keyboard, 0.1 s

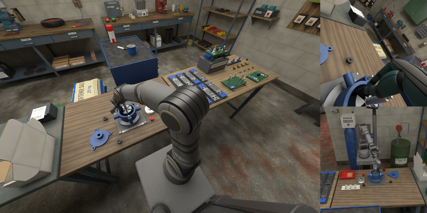R -249 505 397, 0 100 3, -78 -2 62, 0, tips 13 31 105, 14 43 106, 6 37 56. Base. Camera 659, 0 78 63, 100 0 0

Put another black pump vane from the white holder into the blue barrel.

> f5
